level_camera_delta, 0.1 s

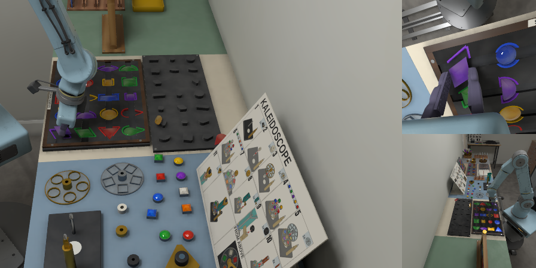R -301 833 916, -28 96 -4, -13 0 99, 29. Base. Camera 1672, 6 68 73, 100 -8 0

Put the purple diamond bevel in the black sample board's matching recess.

R491503499500497501496 B500500500
